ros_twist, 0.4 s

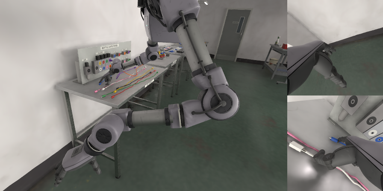R 353 -533 4, -7 4 -100, 86 -50 -8, 45, tips 64 29 97, 29 135 107, 5 43 74, -11 40 66, -27 38 60. L 311 392 64, 0 0 -100, -100 0 0, 96, tips 15 12 123, 26 -105 124, 5 -106 125, -16 -106 122, -40 -102 103. Base. Camera 143 750 542, -8 -89 -45, -100 6 5

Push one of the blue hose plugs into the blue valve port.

right_twist: {linear: {x: 0.013, y: -0.008, z: 0.084}, angular: {x: 0.00, y: 0.00, z: 0.00}}
right_gripper: {position: 0.044}
right_thumb: {thumb_x: 0.000, thumb_y: 0.000, thumb_z: 0.000}
right_index: {index_x: 0.000, index_y: 0.001, index_z: -0.005}
right_middle: {middle_x: 0.000, middle_y: 0.000, middle_z: 0.000}
right_ring: {ring_x: 0.000, ring_y: 0.000, ring_z: 0.000}
right_little: {little_x: 0.000, little_y: 0.000, little_z: 0.000}
left_twist: {linear: {x: 0.000, y: 0.000, z: 0.000}, angular: {x: 0.00, y: 0.00, z: 0.00}}
left_gripper: {position: 0.096}
left_thumb: {thumb_x: 0.000, thumb_y: 0.000, thumb_z: 0.000}
left_index: {index_x: 0.000, index_y: 0.000, index_z: 0.000}
left_middle: {middle_x: 0.000, middle_y: 0.000, middle_z: 0.000}
left_ring: {ring_x: 0.000, ring_y: 0.000, ring_z: 0.000}
left_little: {little_x: 0.000, little_y: 0.000, little_z: 0.000}
cmd_vel: {linear: {x: 0.000, y: 0.000}, angular: {z: 0.000}}
